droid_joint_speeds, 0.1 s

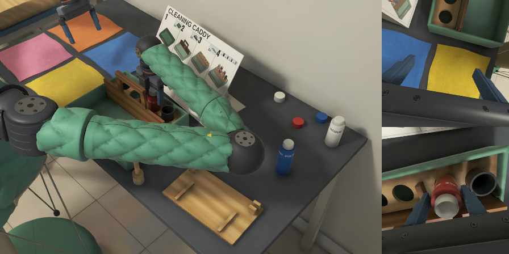R joints 81 71 -82 137 87 -92 80, 524 -302 908, 0 -1 -100, -24 -97 1, 58. L joints 84 44 -72 125 102 -82 -21, 584 37 1025, -9 -39 -92, -98 22 0, 110. Torso joints 584. Base. Camera -372 -985 1929, 59 35 -72, 51 -86 0

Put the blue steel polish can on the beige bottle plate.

[0.13, 0.00, 0.13, 0.00, 0.21, -0.14, 0.00, 0.47, 0.00, 0.00, 0.00, 0.00, 0.00, 0.00, 0.00, 0.00, 0.000, 0.000, 0.000, 0.00]
